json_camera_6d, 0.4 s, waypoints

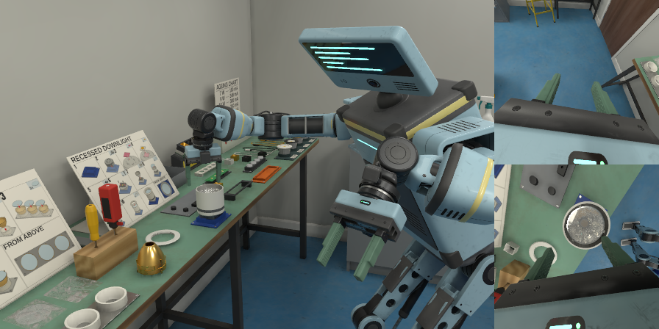R -147 53 1512, -1 93 37, 95 -10 28, 90. L 153 162 723, -51 80 -31, -71 -18 68, 60. Base. Camera 647, -3 -96 -29
{"right": {"position": [-0.147, 0.053, 1.512], "rotation": [-0.301, -0.355, 0.885, 0.954, -0.100, 0.284], "gripper": 0.090}, "left": {"position": [0.153, 0.162, 0.723], "rotation": [-0.490, -0.572, -0.658, -0.706, -0.182, 0.684], "gripper": 0.060}, "base": [0.000, 0.000, 0.000]}

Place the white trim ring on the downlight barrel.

{"right": {"position": [-0.177, 0.068, 1.455], "rotation": [-0.623, -0.475, 0.622, 0.761, -0.183, 0.623], "gripper": 0.031}, "left": {"position": [0.153, 0.162, 0.723], "rotation": [-0.490, -0.572, -0.658, -0.706, -0.183, 0.685], "gripper": 0.060}, "base": [0.000, 0.000, 0.000]}
